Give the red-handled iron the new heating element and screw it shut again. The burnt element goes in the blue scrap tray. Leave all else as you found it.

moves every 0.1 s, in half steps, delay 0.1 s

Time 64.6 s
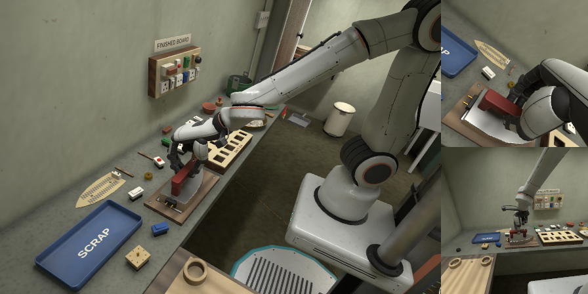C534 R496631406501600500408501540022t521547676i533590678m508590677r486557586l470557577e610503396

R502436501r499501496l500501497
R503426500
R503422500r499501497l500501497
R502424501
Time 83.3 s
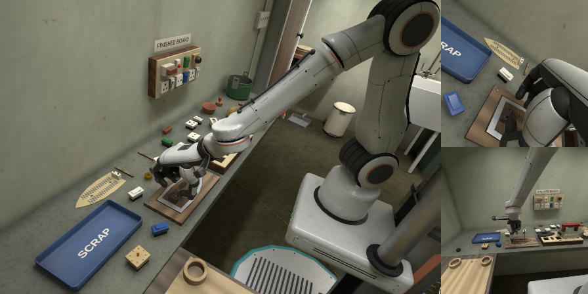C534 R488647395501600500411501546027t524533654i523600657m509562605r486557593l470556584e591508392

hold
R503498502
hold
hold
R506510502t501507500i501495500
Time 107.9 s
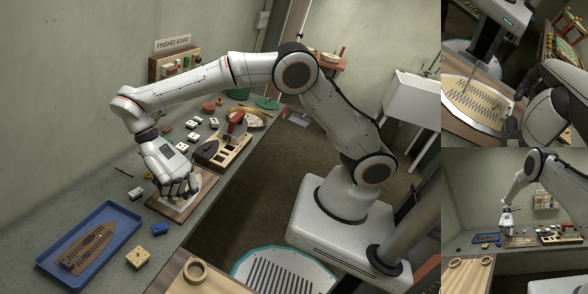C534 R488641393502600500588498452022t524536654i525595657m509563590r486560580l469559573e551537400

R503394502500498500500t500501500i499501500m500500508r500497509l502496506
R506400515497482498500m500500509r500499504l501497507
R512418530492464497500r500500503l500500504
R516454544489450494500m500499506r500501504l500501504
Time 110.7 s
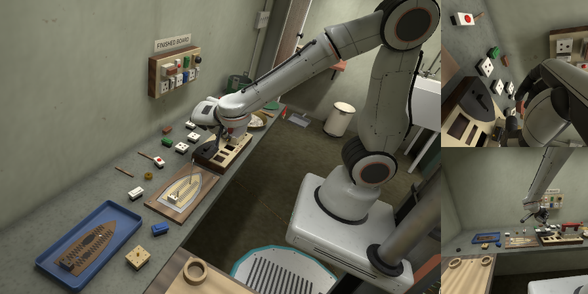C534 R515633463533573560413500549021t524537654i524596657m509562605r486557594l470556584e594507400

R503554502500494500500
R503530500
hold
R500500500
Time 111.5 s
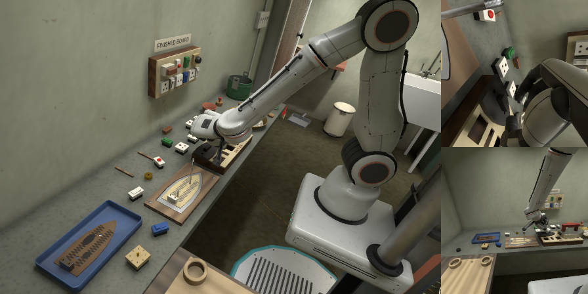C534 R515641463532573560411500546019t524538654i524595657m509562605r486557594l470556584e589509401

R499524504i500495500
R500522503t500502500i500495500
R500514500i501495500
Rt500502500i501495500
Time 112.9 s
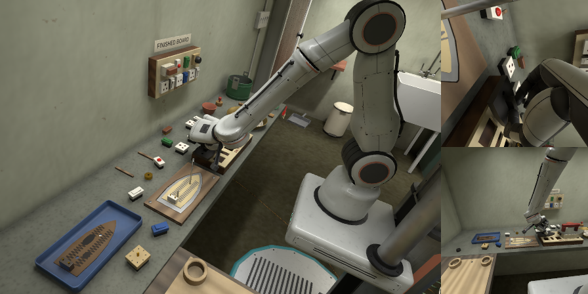C534 R514646463532574560412500547000t524551655i526583657m509562605r486557594l470556584e584511402

Rt504524486m500500495r500500496l501501496
Rt504525486i506474484m500500495r500500496l501501496
Rm500500496r500500496
Rm500500496r500501496l500501497
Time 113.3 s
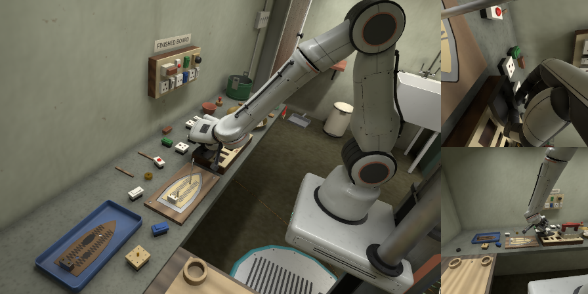C534 R514646463532573560412500547000t525552654i526581656m509562598r486557588l470557579e584511402

Rm500500496r500501496l500501497
Rm500500496r500501496l500501497
Rm500500496r500501496l500501497
hold
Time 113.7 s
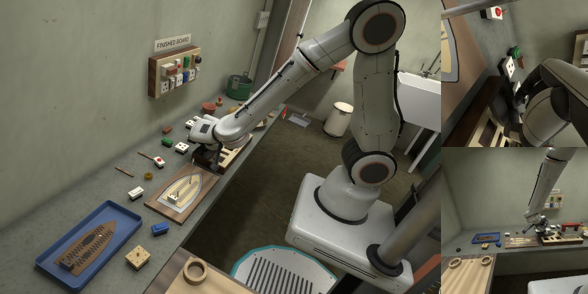C534 R514646463532573560412500547000t525551654i526581657m509562593r486558583l470558575e584511402

R500498500m500501498r499502498l500501498
Rm500502498
hold
Rr500502499
R503492500
R503474500
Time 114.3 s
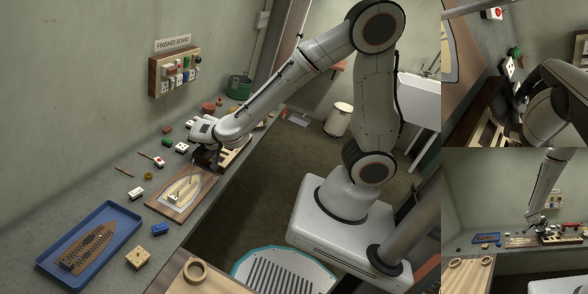C534 R514646463532573560412500547000t525551655i526581657m509564589r486560580l469559572e584511402

R501448498
R498420496t503526484
R496406486
R491406467
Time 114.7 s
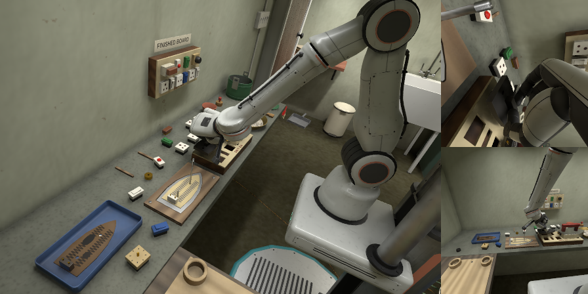C534 R514634463532573560412500547000t525551655i526581657m509564589r486561580l469559572e596506400

R481420444
R471444421
R467468407
R465484403498498499500
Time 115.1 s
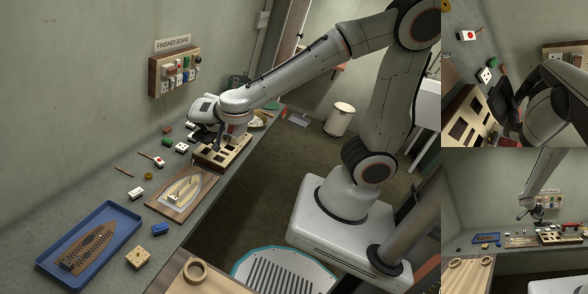C534 R510621452531574560412500547000t525551655i526581657m509564589r486561580l469559572e602505397

R463494402
R464496400
R463496402
R468494411497498500500
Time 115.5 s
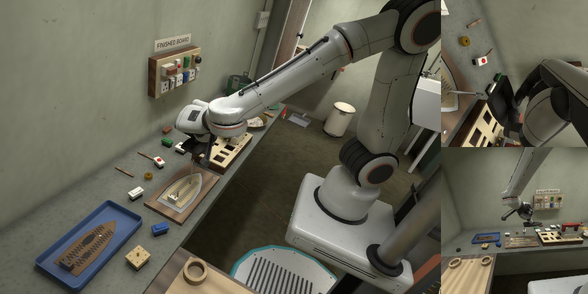C534 R503619431531573561411500546000t525551655i526581657m509564589r486561580l469559572e596506392

R473496425
R481496444
R487496464
R495496483
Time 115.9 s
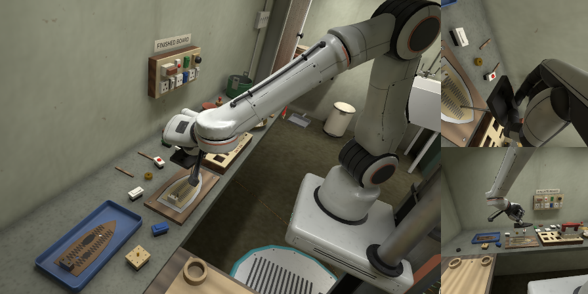C534 R497619415531573561411500545000t525551655i526581657m509564589r486561580l469559572e591508387

hold
hold
hold
R504504501497496500500
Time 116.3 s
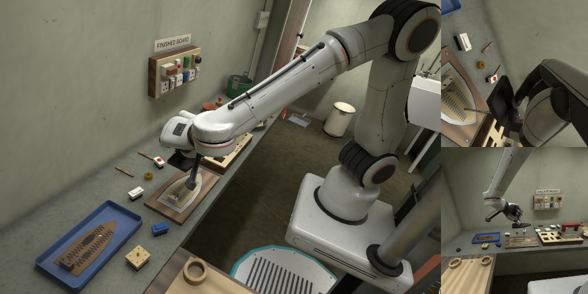C534 R496619412531574560411500545000t525551655i526581657m509564589r486561580l469559572e590509387

R510514500494494501500
R510518500
R504514501
R500514500499498502500
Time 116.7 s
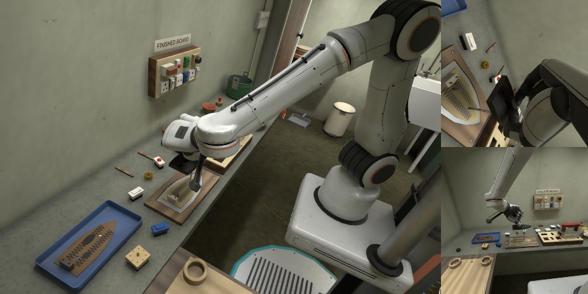C534 R498622413529575559410501543000t525551655i526581657m509564589r486561580l469559572e591508387

R502512501
R503506500
hold
hold
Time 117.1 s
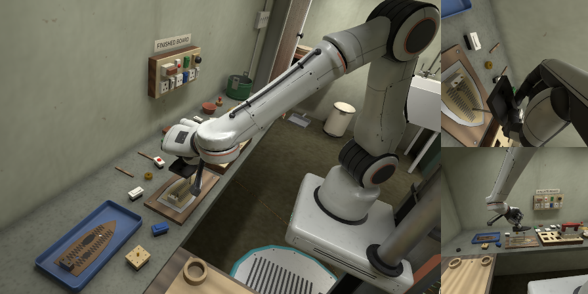C534 R497626413529575559409501542000t525551655i526581657m509564589r486561580l469559572e589509387

hold
R502512501
R502530501
R503548500
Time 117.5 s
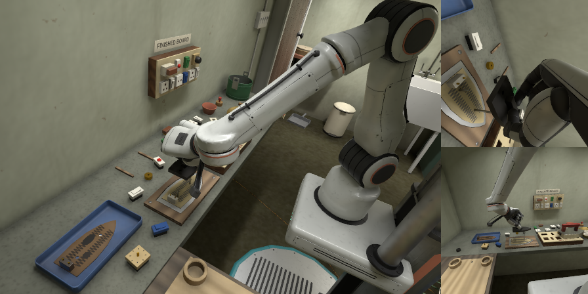C534 R497628413529575559409501542000t525551655i526581657m509564589r486561580l469559572e588509386

R503554500
R503556500
R502550501
R502538501
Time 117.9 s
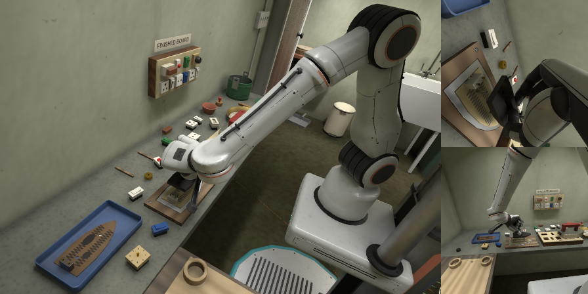C534 R497641413529575560409501542000t525551655i526581657m509564589r486561580l469559572e581513384

R503528500
R503524500
R503524500
R501518498
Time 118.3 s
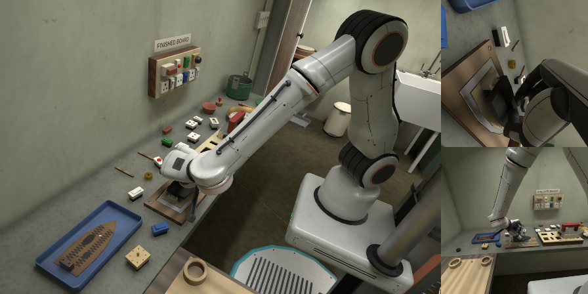C534 R497648413529575560409501542000t525551655i526581657m509564589r486561580l469559572e575516383

R501514498
hold
R502498501
hold
hold
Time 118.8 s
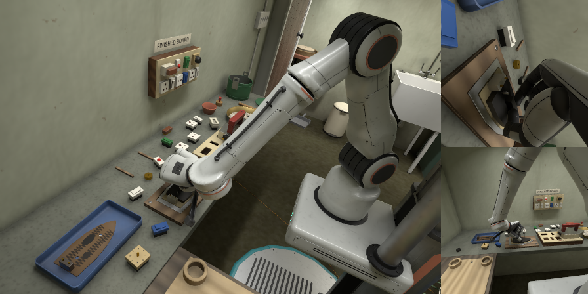C534 R497651413528575559409501542000t525551655i526581657m509564589r486561580l469559572e573518382

R504500501500500500500t501520489i504480488
R504498501t500507497i501493497
Rt500499500i499500500
R502494501t500498500i499501500
R502482501t500498500i500502500
R502470501t500498500i500502500
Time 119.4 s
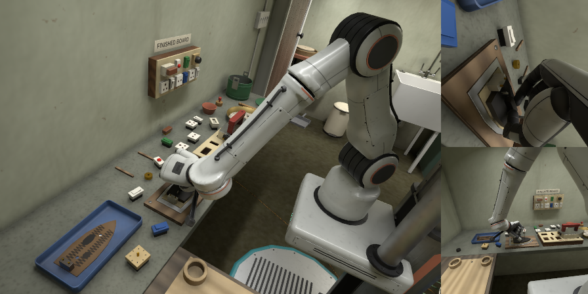C534 R497651413529575560409501542003t525549655i525582658m509564589r486561580l469559572e573518382

R503456500t500495499i499506499m500499503r500499502l500499502
R504448501t500489500i499511499m500499508r500500505
R502452501t499491500m500497510r500499506l501497507
R502462501i499506500m499499510r500499504l501499504
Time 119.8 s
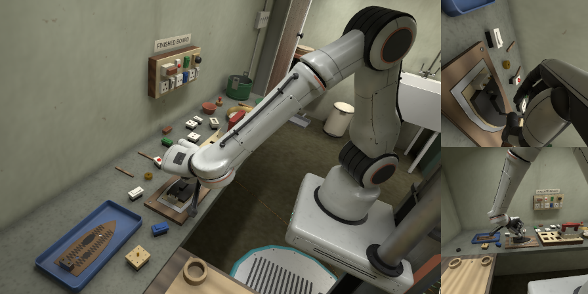C534 R498641413528575559409501542014t525542655i525591656m509562595r486561583l469558574e579514384

R502480501m499500508r500496506l501498507
R502492501r500498506l501499506
Rm500501503r500498506
hold
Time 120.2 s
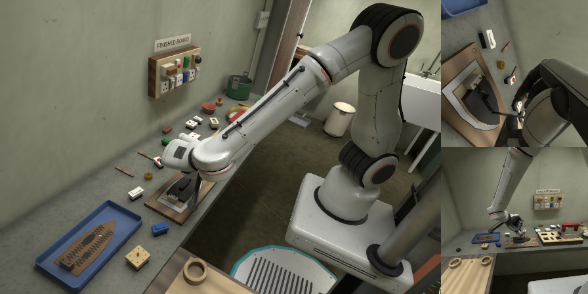C534 R497638413528575559409501542019t524538655i524595657m509562604r486557591l470556583e582513385

Rm500500501r500500502l500500501
Rt500497505i500506507m500500506
Rt500483517i501522519m499507532
Rt501463522i504540521m497539562
Rt499456514i507542511m498575562
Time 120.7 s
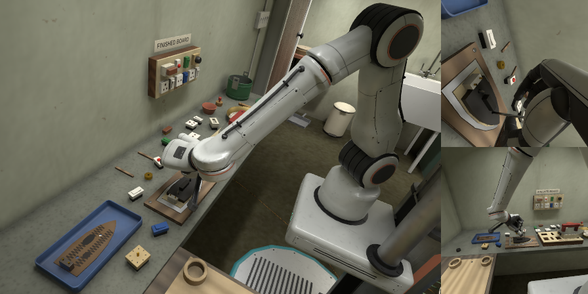C534 R497638413529575560409501542028t524533662i524604667m509562616r486557593l469556584e582513385

Rt498466504i508529501m499570539
Ri506513498m504548510
Rt498492498m503521500
hold
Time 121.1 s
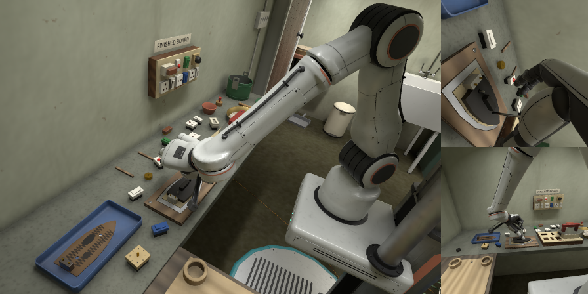C534 R497638413529575560409501542135t522488676i532648677m507639680r486557593l469556584e582513385

hold
R503484500t500509501i500495501m500495499
R503468500t500515502i500489501m500488500
R502452501t500517501i500488500m500488500
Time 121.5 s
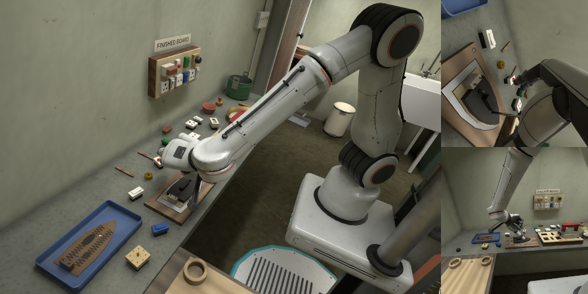C534 R497636412528575560409501542134t522490676i533644679m509646678r486557593l469556584e584512385

R503438502t500513500m500488500
R505426504t500511500i501493499m500488500
R507422511499502502500t500513500i500489500m500488500
R518432529493502502500t500515500i500487500m500488500
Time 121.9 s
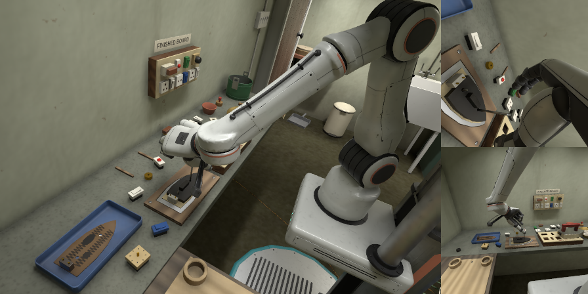C534 R498624413528575560409501542105t522506677i533634678m509631678r486557593l469556584e590509387

R529448551489502504500i500487500m500488500
R536468570487502507500t500509500i500487500m500488500
R542486576485500509500t500508500i500488500m500488500
R545494579485500509500t500508500i500488500m500488500
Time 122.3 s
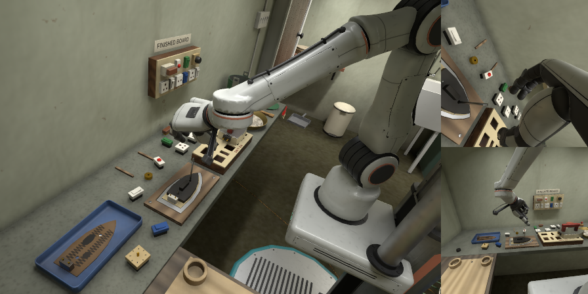C534 R502613422526580553410501543074t522521677i534617678m509616678r486557593l469556584e605504393

R545494579485502509500t500508500i500488500m500488500
R543494578485502509500t500502500i500498500m500498500
R542496579485502509500t501517497i499492499m500492498r500500497l501500498
R542496579485502509500t500501500i500497500m500498500r500500501l501500500
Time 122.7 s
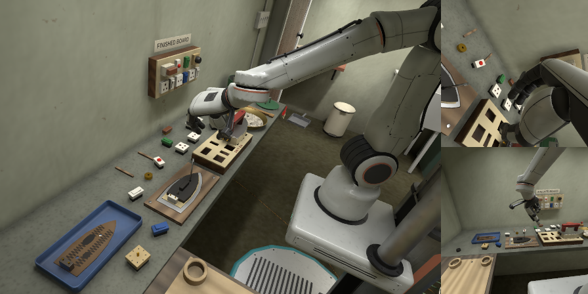C534 R511613439521588543410501543052t522530677i533603678m509602678r486557593l469556584e619503396

R543496578485502509500t500507499i500495500m500495499r499500500
R545496579485502509500t501520495i499489498m500489497r500500498l500501498
R542494576487502510500t500497501i500500501m500501501r500500501l500500501
R539494570488502508500t499491502i501503501
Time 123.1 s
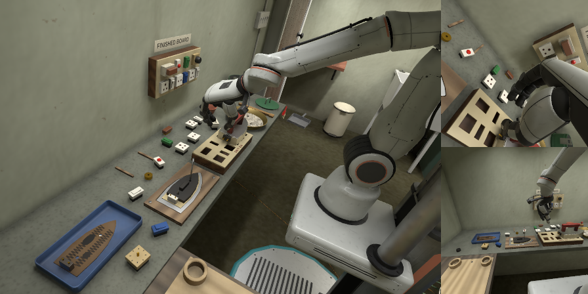C534 R519613455516594531410501544034t522542675i533597677m509596676r486557592l470556584e627503393

R536496564488502508500
R534496560489500507500
R532496559488500506500
R532496559488502506500
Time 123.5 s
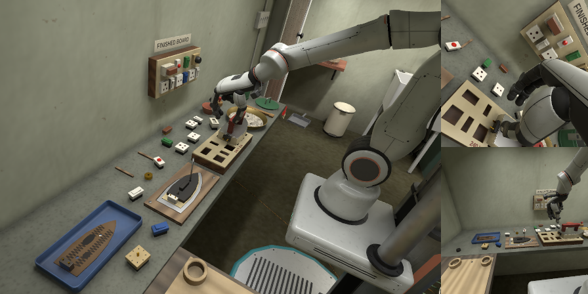C534 R526612469510597521411500545045t521533677i534600678m509600678r486557594l470556585e627503391

R534498563489502507500
R538498568489500507500
R540500572487500507500
R538504574485502509500
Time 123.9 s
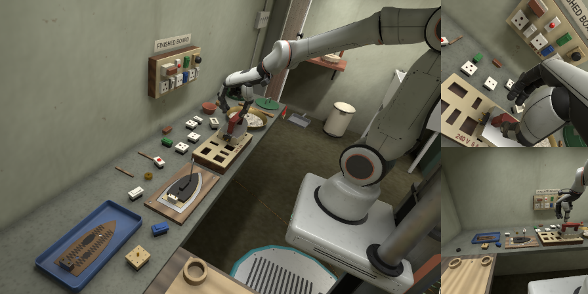C534 R533612483506599512411500546046t521533677i534600678m509600678r486557594l470556585e622503394

R536510567487502507500
R531518555491500505500
R520524536495500503500
R509526517
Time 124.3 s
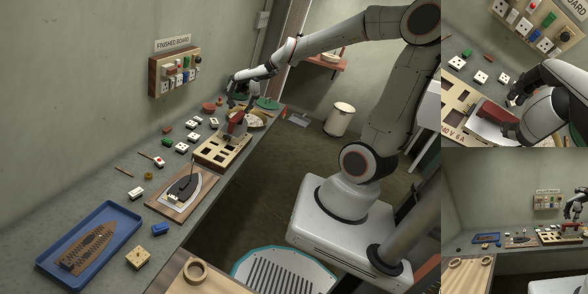C534 R541615498500600500411500546046t521533677i534600678m509600678r486557594l470556585e615504406

R503518505
hold
hold
hold
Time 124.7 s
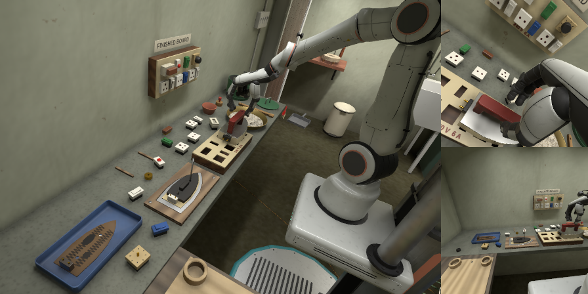C534 R541618499499600500411500546046t521533677i534600678m509600678r486557594l470556585e615504408

hold
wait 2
R500500497
hold
hold
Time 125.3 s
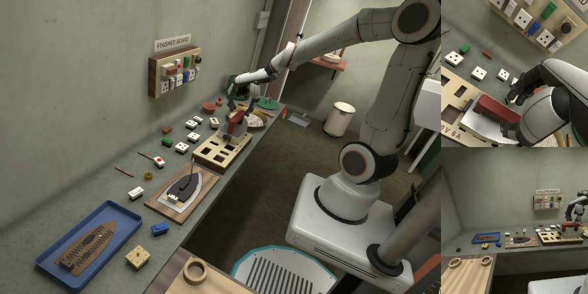C534 R541618499500600500411500546046t521533677i534600678m509600678r486557594l470556585e615504408

Rt500502500i500498500m500499500
R500510497t500507500i500494500m500494500
R498522499
R498528499t500506500i500494500m500494500
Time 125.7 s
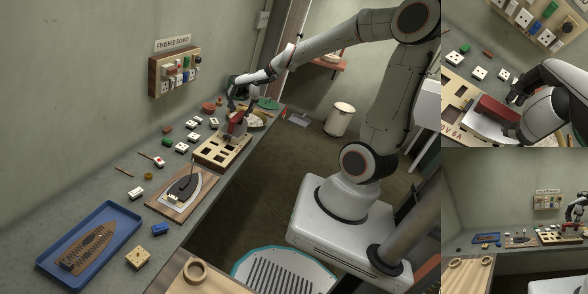C534 R541621499500600500411500546036t521538677i534595678m509595678r486557594l470556585e614504409

R498528499498500499500t500505500i500494500m500494500
R500522497t500504500i500494500m500494500
R501516498t500504500i500494500m500494500
R501508498t500505500i500499500m500499500
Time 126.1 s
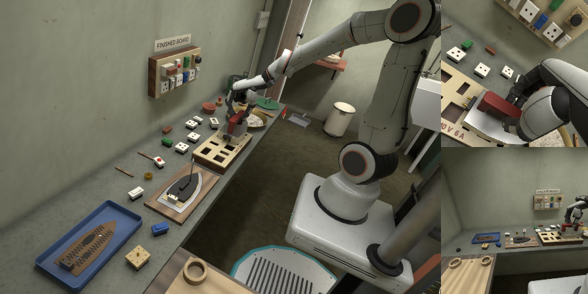C534 R541625499500600499411501546026t521542677i534590679m509590679r486557594l470556585e613505411

Rt501511497i499494498m500495497r500500498l500500498
Rt502522493i498489496m500490495r500500496l501500496
Rt503531488i497484494m499485493r500500496
Rt503530489r500500496l501501496
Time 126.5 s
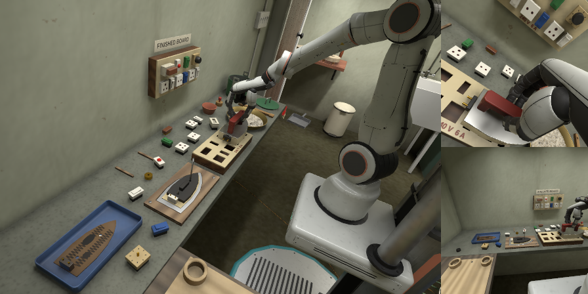C534 R541626499500600499411501546023t521544677i534588678m509589678r486557591l470556582e612505412

Rt503530489i497484495m499485494r500500496l501501496
Rr500500496
Rr500501496l500501497
Rr500501496l500501497
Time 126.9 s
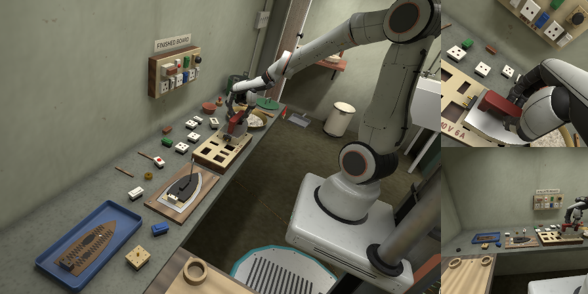C534 R541626499500600499411500546022t521545676i533588678m509588678r486557586l470557577e612505412

hold
R501496498r499501496l500501497
R501480498
R501456498
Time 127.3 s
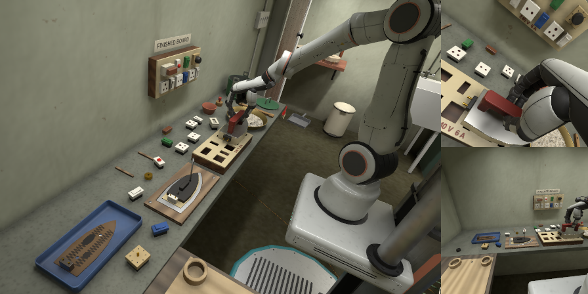C534 R541626499500600499411501546022t521545676i533588678m509588678r486558582l470558574e612505412

R496430492r500502498l500501498
R488416480
R472416458
R460432438
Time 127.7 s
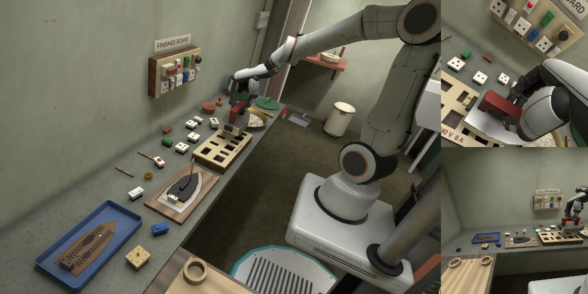C534 R539611496500600500411500547022t521545676i533588678m509588678r486560579l469559572e616503404

R448456423
R442474416
R440484412
R440486412
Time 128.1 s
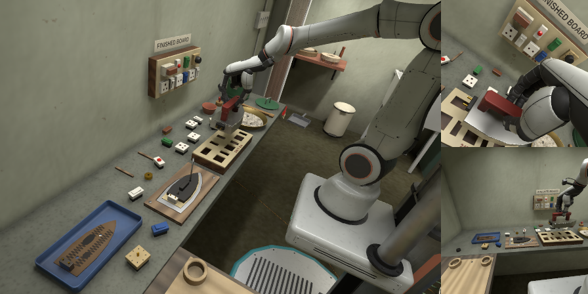C534 R527603479501600500411501546022t521545676i533588678m509588678r486560579l469559572e621503395

R442488413
R442488413
R440488412
R440488412498498503500
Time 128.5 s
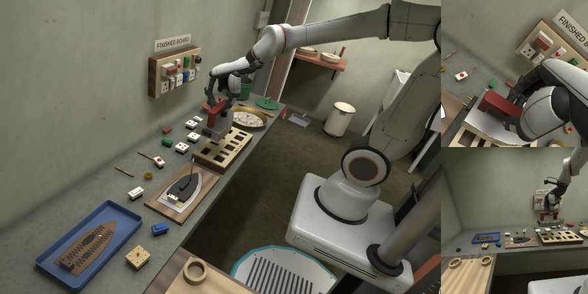C534 R515600459501600500411501546022t521545676i533588678m509588678r486560579l469559572e626503391

R442486413
R440486412
R440488412
R442488413497500500500
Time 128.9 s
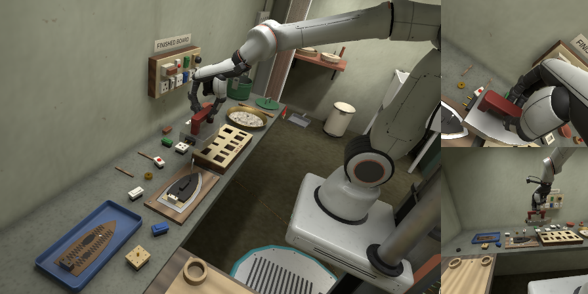C534 R502598440500600500411500546022t521545676i533588678m509588678r486560579l469559572e626503393

R440488412
R442488416
R445492421
R454496430
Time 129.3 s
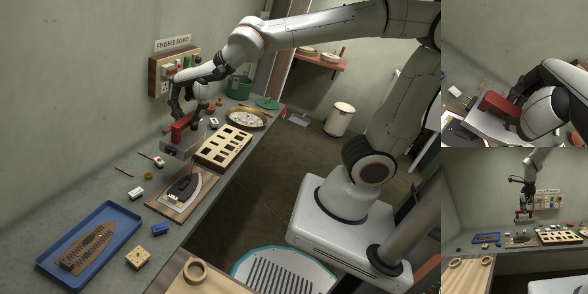C534 R489596421501600500411501546022t521545676i533588678m509588678r486560579l469559572e620503396

R467506451
R483516474
R495512491
hold
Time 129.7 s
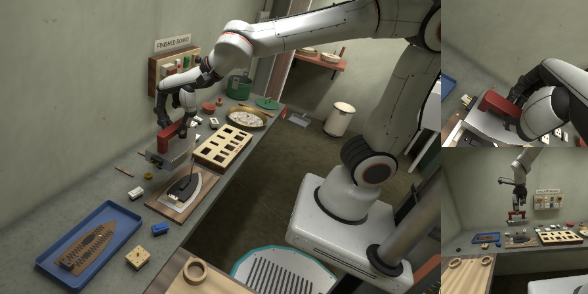C534 R483599411501600500411501546022t521545676i533588678m509588678r486560579l469559572e613503396

hold
R503496502499500502500
hold
R506498499
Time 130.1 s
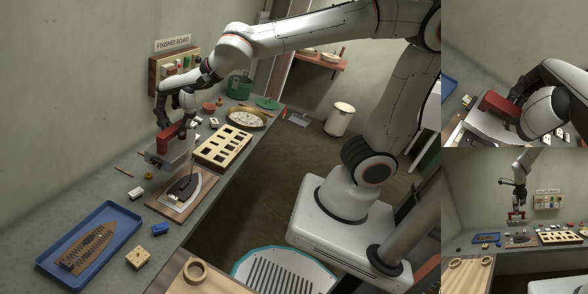C534 R483599411500600499411501546022t521545676i533588678m509588678r486560579l469559572e613503396

R518504494
R533510488500500503500
R543514481
R546516480
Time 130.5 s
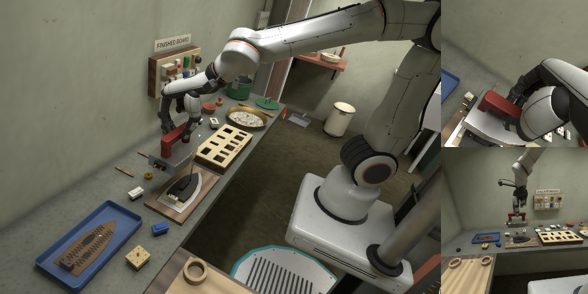C534 R487601409499600499411499546022t521545676i533588678m509588678r486560579l469559572e617503396

R536524483499498502500
R526532490
R514534496500500500500
R506532499
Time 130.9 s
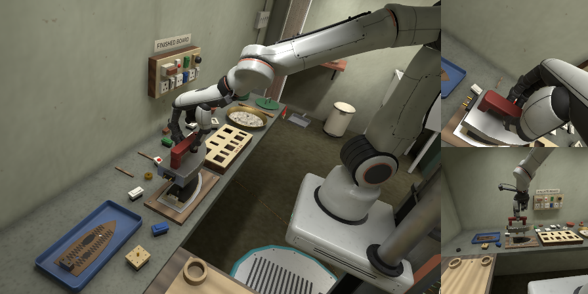C534 R494607406498600499411499545022t521545676i533588678m509588678r486560579l469559572e623503395

R502528501
R502526501
R502520501
R503518500
